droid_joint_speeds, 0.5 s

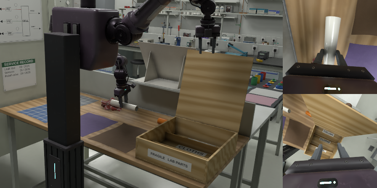R joints 14 130 -8 110 -71 36 82, 394 -465 1355, 17 0 -99, 49 -87 8, 50. L joints 80 22 -119 93 -53 -21 69, 454 82 945, 19 0 -98, -98 0 -19, 40. Torso joints 940. Base. Camera -991 -1043 1544, 79 54 -28, 58 -82 4

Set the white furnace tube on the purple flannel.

[-0.01, 0.00, 0.00, -0.01, 0.00, 0.00, 0.00, 0.55, 0.01, 0.43, -0.16, 0.60, 0.01, -0.17, 0.07, 0.67, 0.000, 0.000, 0.000, 0.000]
